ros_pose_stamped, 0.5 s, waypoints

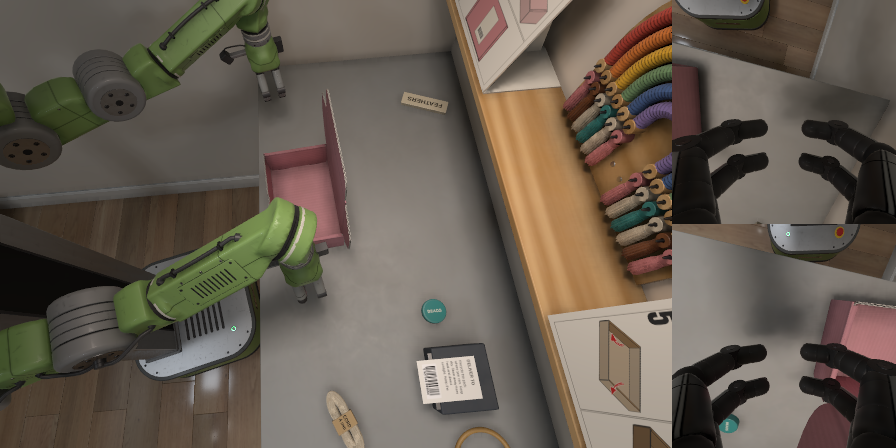R 489 -156 120, 1 0 -100, 0 100 0, 30, tips 18 -23 131, 18 23 130, -18 23 131, -18 -23 130. L 538 328 118, 0 0 -100, 0 100 0, 30, tips 19 23 130, 18 -23 130, -18 -23 130, -18 23 131. Base. Camera 517 -321 799, 8 34 -94, 95 -31 -2
right_pose: {position: {x: 0.4886, y: -0.1565, z: 0.1202}, orientation: {x: 0.001, y: 1.000, z: 0.000, w: 0.003}}
right_gripper: {position: 0.0297}
right_thumb: {thumb_x: 0.0184, thumb_y: -0.0229, thumb_z: 0.1308}
right_index: {index_x: 0.0184, index_y: 0.0228, index_z: 0.1304}
right_middle: {middle_x: -0.0184, middle_y: 0.0225, middle_z: 0.1308}
right_ring: {ring_x: -0.0184, ring_y: -0.0227, ring_z: 0.1303}
left_pose: {position: {x: 0.5378, y: 0.3285, z: 0.1180}, orientation: {x: -0.002, y: -1.000, z: 0.002, w: 0.000}}
left_gripper: {position: 0.0299}
left_thumb: {thumb_x: 0.0189, thumb_y: 0.0231, thumb_z: 0.1304}
left_index: {index_x: 0.0184, index_y: -0.0228, index_z: 0.1304}
left_middle: {middle_x: -0.0184, middle_y: -0.0227, middle_z: 0.1304}
left_ring: {ring_x: -0.0184, ring_y: 0.0229, ring_z: 0.1309}
base: {forward: 0.0000, left: 0.0000, turn_left: 0.000}

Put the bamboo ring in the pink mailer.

right_pose: {position: {x: 0.4890, y: -0.1585, z: 0.1196}, orientation: {x: 0.001, y: 1.000, z: 0.001, w: 0.002}}
right_thumb: {thumb_x: 0.0184, thumb_y: -0.0230, thumb_z: 0.1308}
right_index: {index_x: 0.0184, index_y: 0.0229, index_z: 0.1303}
right_middle: {middle_x: -0.0184, middle_y: 0.0226, middle_z: 0.1307}
right_ring: {ring_x: -0.0184, ring_y: -0.0228, ring_z: 0.1302}
left_pose: {position: {x: 0.5379, y: 0.3269, z: 0.1188}, orientation: {x: -0.002, y: -1.000, z: 0.001, w: 0.000}}
left_gripper: {position: 0.0298}
left_index: {index_x: 0.0184, index_y: -0.0223, index_z: 0.1302}
left_middle: {middle_x: -0.0184, middle_y: -0.0222, middle_z: 0.1302}
left_ring: {ring_x: -0.0184, ring_y: 0.0231, ring_z: 0.1309}
base: {forward: 0.0227, left: -0.1181, turn_left: 0.144}
